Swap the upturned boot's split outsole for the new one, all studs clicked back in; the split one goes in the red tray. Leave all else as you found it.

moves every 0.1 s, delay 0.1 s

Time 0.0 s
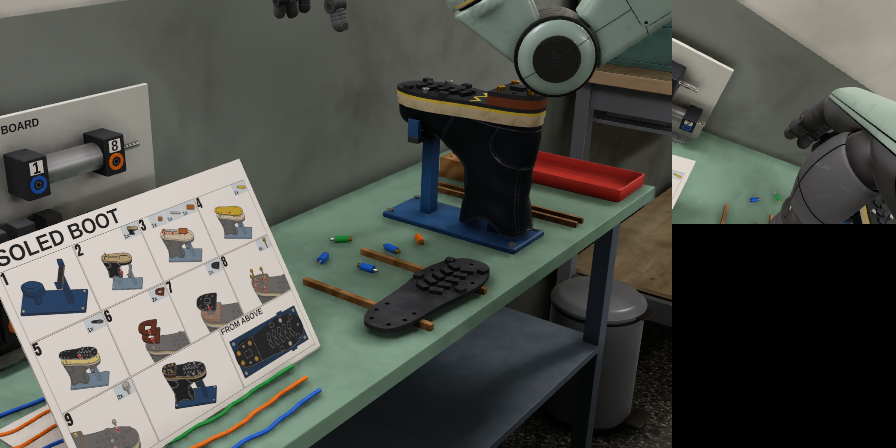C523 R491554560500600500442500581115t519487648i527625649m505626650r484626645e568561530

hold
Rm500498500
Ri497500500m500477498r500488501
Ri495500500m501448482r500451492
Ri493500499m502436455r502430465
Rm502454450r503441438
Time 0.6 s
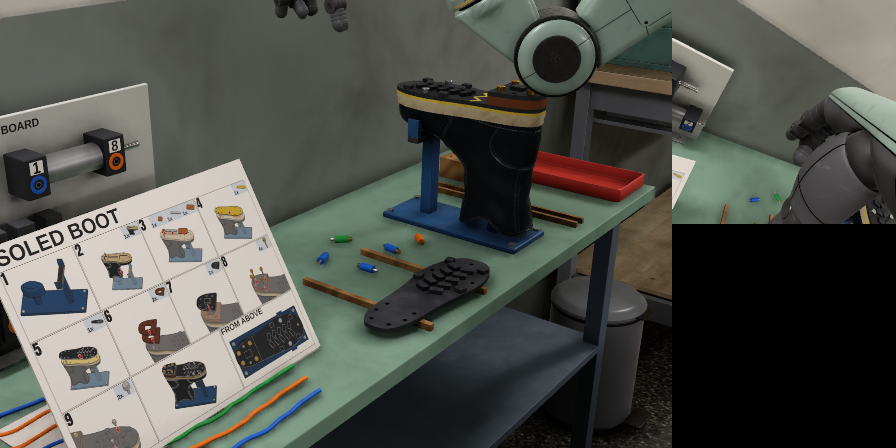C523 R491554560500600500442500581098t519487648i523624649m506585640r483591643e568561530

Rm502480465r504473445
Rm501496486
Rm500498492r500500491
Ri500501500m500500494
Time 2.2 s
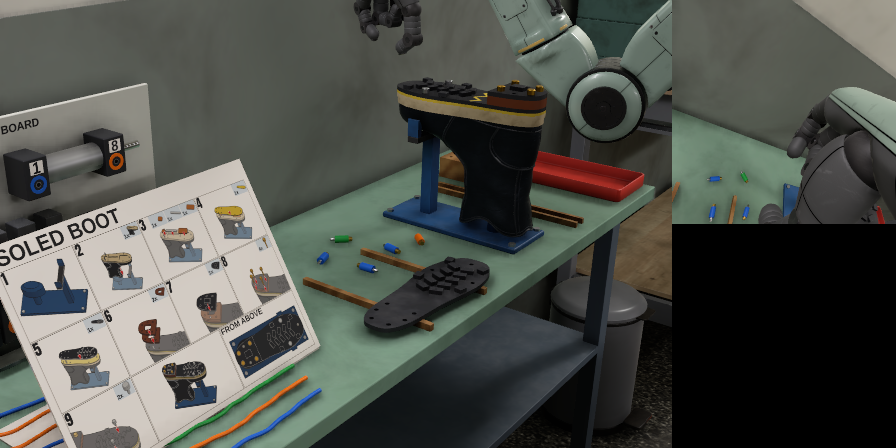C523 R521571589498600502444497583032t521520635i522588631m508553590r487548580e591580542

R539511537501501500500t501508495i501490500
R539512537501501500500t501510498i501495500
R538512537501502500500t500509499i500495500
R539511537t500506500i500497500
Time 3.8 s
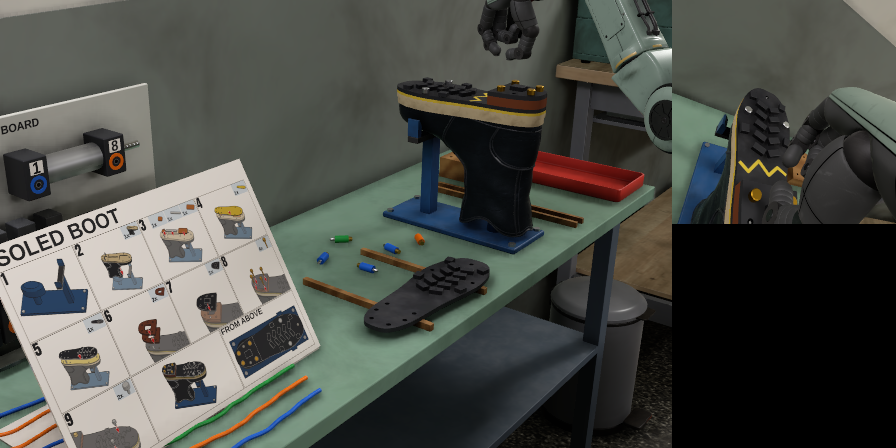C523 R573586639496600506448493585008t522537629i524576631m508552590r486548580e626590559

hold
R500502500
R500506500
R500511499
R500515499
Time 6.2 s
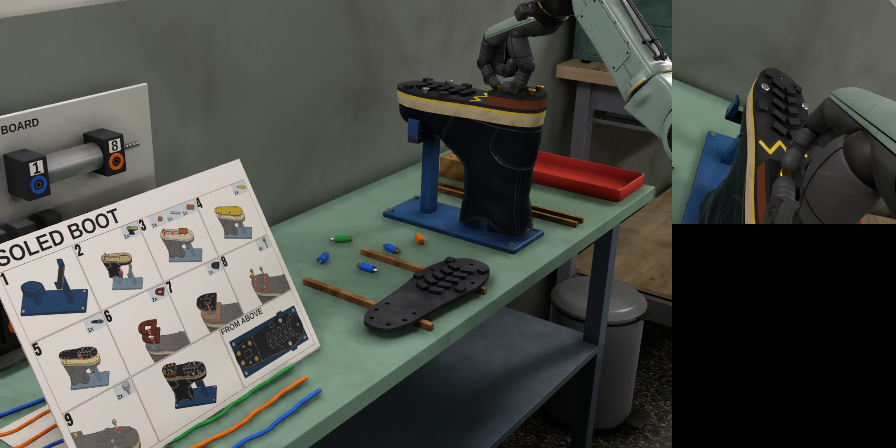C523 R573601639497600506449493586000t523542627i524570630m508552588r486549578e630594550

R500495500t502519490i503481489m500500496r500500497
R500492500i504481489m500500496r500500497
R500489500t503521489i504480488m500500496r500501497
R500490499i503479487m500500496r500501497
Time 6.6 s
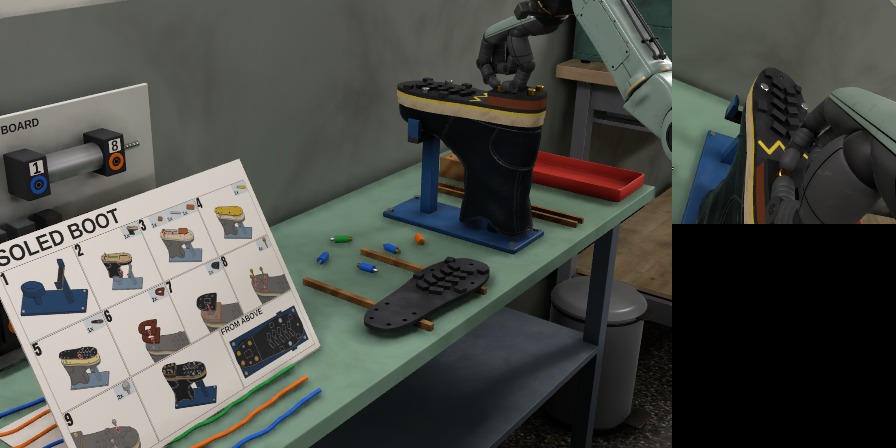C523 R573600640497600506449493586000t522542628i525569631m508552583r486549573e630594551

hold
R500500500t503521488m500501497r500501497
hold
hold
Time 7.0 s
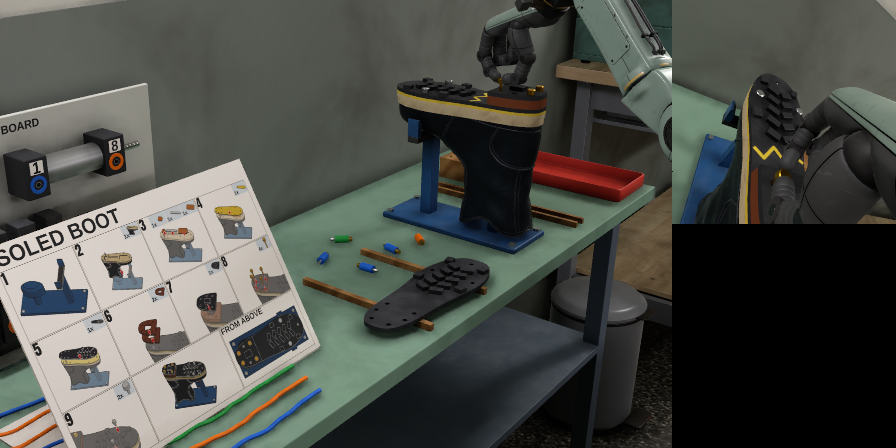C523 R573597639497600507449493586000t522542629i525569631m508552578r486550570e629593552

R500499500t502516492i502485491m500501499r500501499
Rt500505498i500495498m500500501r500500501
R500499500t500499500i500501500
R500499500m500499501
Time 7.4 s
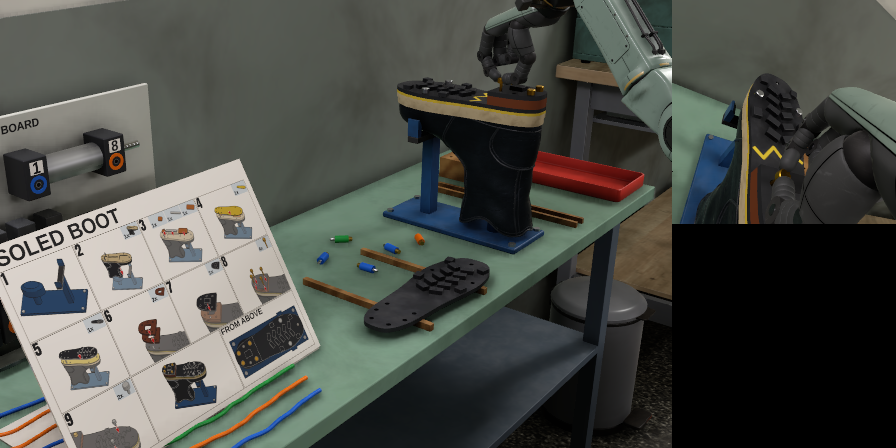C523 R573597639497600506449493586000t522542629i525569631m508553577r486551568e629593552

R501495499500499500500t500499500
R503492498500497500500t500499500i500501500
R507494497499494500500t500496500i500503500
R511498495499490500500t500494500i499507499m500500504r500499503
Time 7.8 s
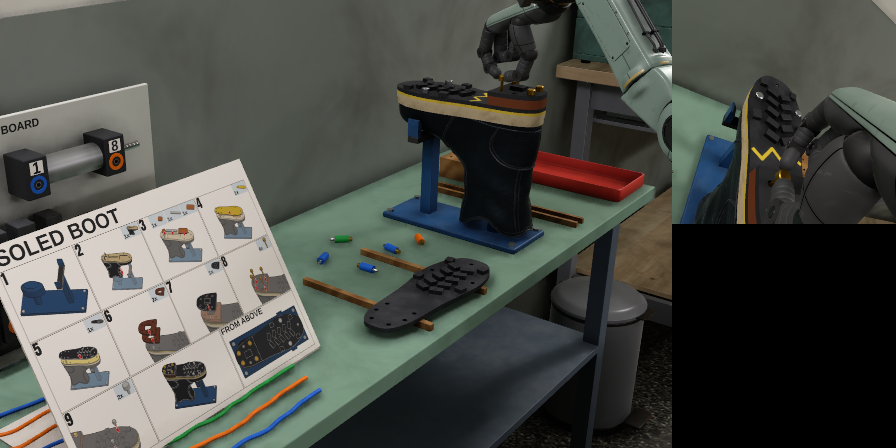C523 R573595639497600506447493585002t522540629i525571632m508552578r486550569e629593553

R516499492499487499500t500497500i499505499m500500507r500499506
R518500490498485499500m500500507r500499507
R518501491498485499500i499500500m500500507r500499506
R516503492498487499500r500499504
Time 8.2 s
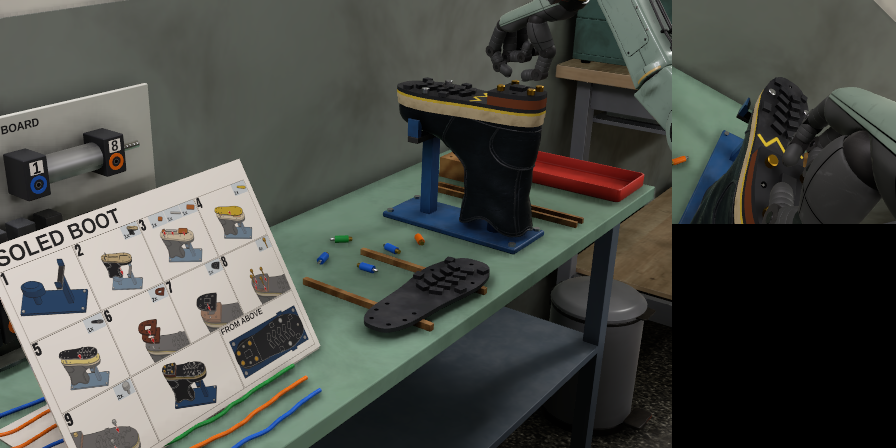C523 R580595636497600504432495573009t522536629i524576631m508552584r486549575e633593553

R510508494499491499500m500500503
R505514497499495500500
R502514499r500500501
R500510500
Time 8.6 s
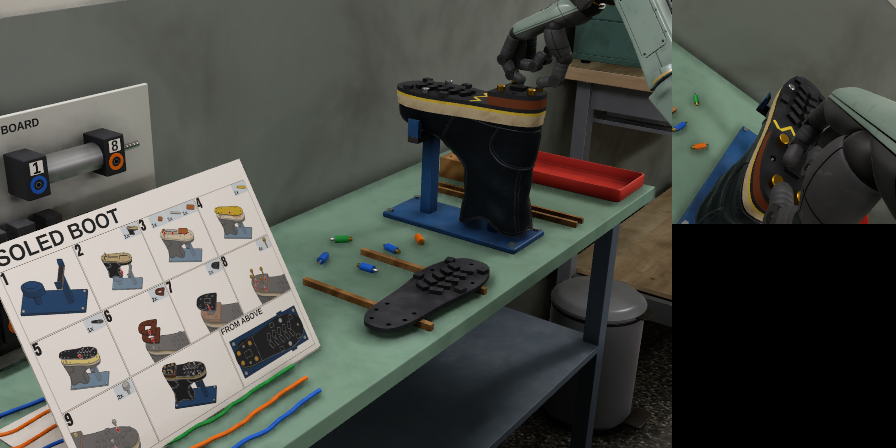C523 R585598633497600502422496563009t522536629i523576631m508552589r486548579e636594552

R500505500
Ri500500501
R500504500
hold
Rt501501500i500499501
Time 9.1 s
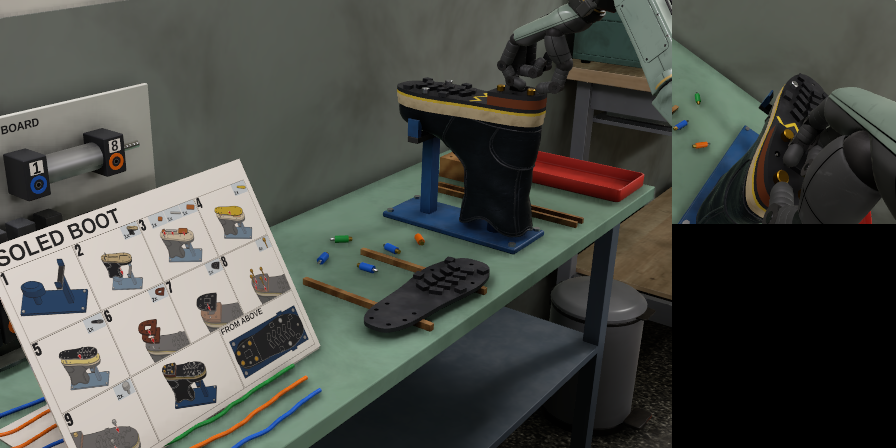C523 R585600633496600502422495563008t522537629i524576630m508552589r486548580e637594551

Rt500504500i500496501
hold
Ri500496501
Rt500502500i500496501
Rt500498500i500495501
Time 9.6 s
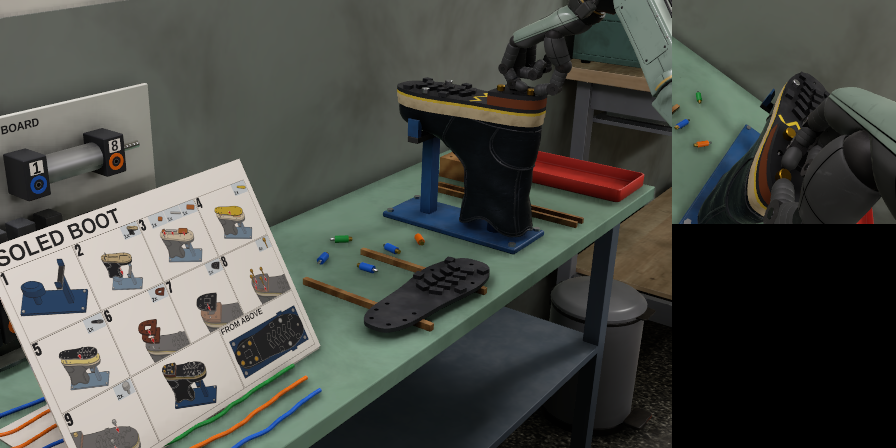C523 R585601633497600502422496563002t522540629i524571630m508552589r486548580e637595551

Rt500498500i500499500
Rt501507496i501493495m500500499r500500498
Rt502516492i503487491m500500496r500500496
Rt503521489i504482488
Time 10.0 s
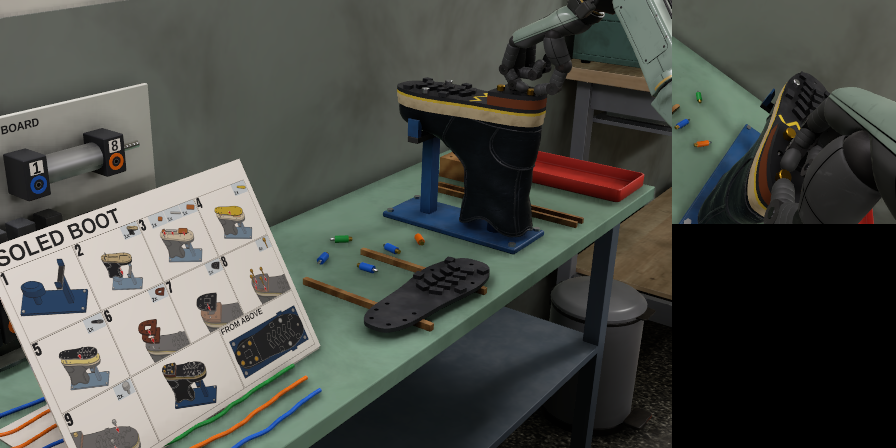C523 R584601633497600502422496563000t522541628i524569630m508552588r486548579e637595551

Rt502517491i503484490m500500496r500500496
R500497500t502514493i503486492m500500496r500500497
R500493499t501509496i501489495m500500496r500500497
R499490499t500510495m500500496r500501497
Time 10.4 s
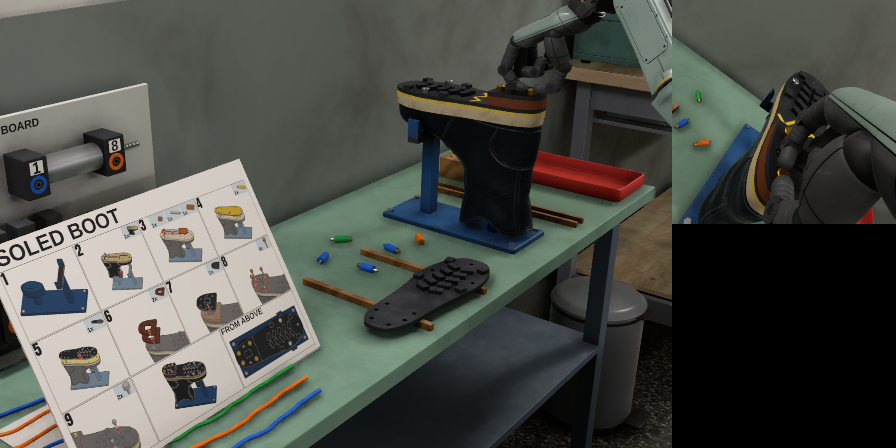C523 R585601633497600502422497563000t523542628i529569630m508552583r487548574e637595551

R500489499t501512493i498487492m500500496r500501497
Rt503515492i502485491m500500496r500501497
Rt503517490i504484489m500501497r500501497
Rt502513493i503487492m500501498r500501497
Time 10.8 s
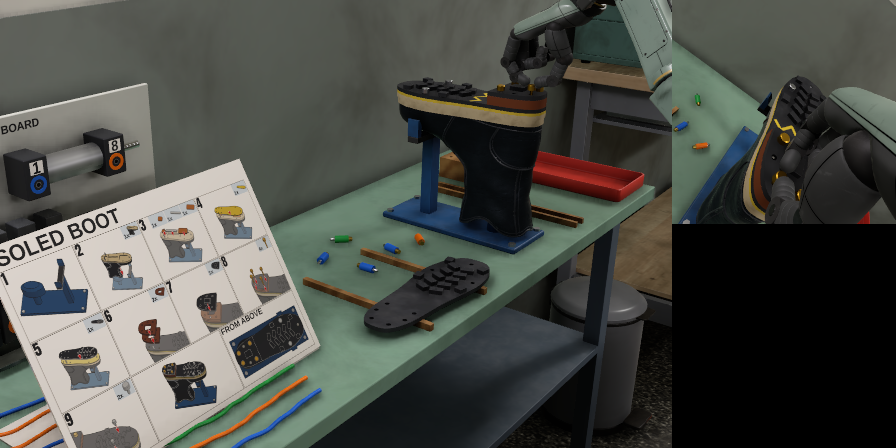C523 R585598633497600502422496563000t522542629i524568631m508552578r486549570e636594553

R499500501t502509495i502491495m500501498
Rt501506496i501493496r500501499
R500499500t500502499i500498499m500500501r500500501
Rt499500500i499500500
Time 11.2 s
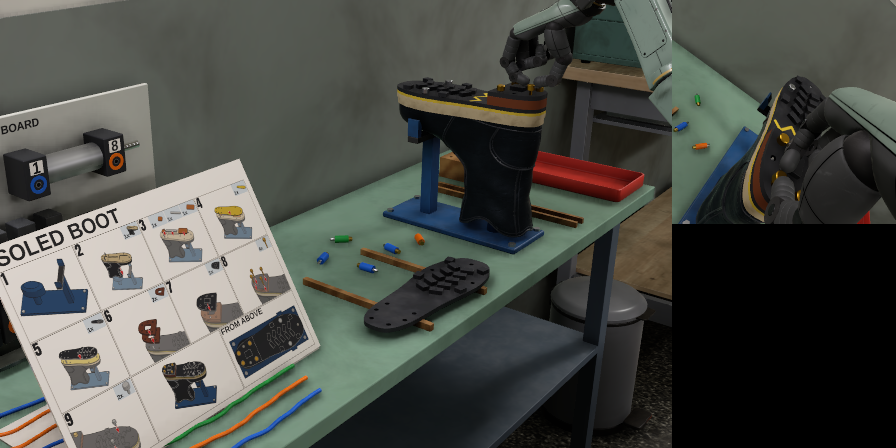C523 R584598633497600502422496563000t522542629i524568631m508553575r486551567e636594553

Rt500499500i500501500
R500499500i500502500
R501496501t500498500i499504500m500499502r500499502
R503493504t500495500i499506500m500499506r500498506
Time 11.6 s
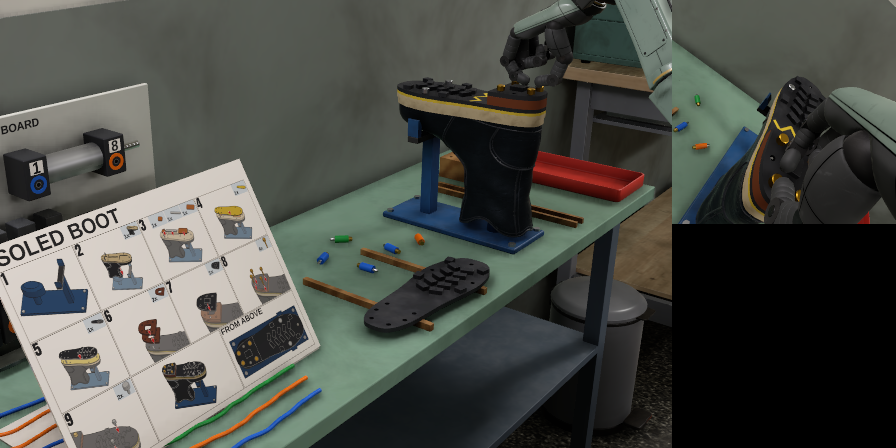C523 R585597633497600502422496563001t522541629i524570631m508553577r486550569e636594553

R509495510t500496500i499505500m500500507r500499507
R514500516m500500507r500499507
R512508514m500500506r500500505
R506513507m500500503
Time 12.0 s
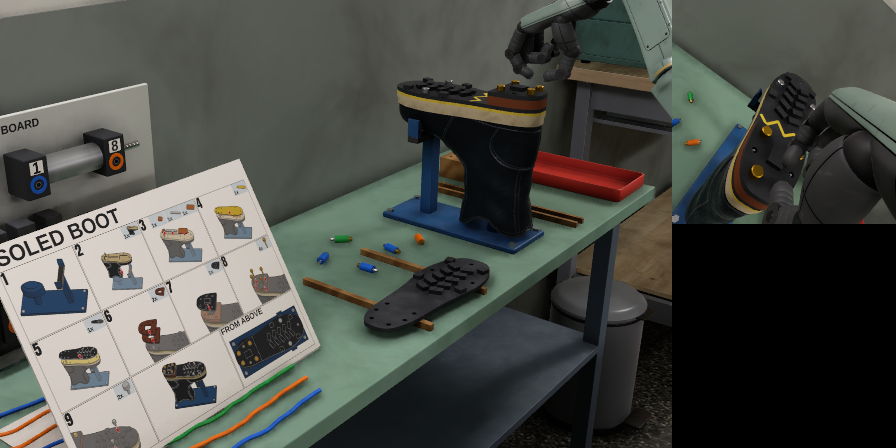C523 R589596638497600502422496563008t522537629i524575631m508552585r487548577e637592557

R502513502m500500503r500500502
R500509500
R500505499m500500502
hold
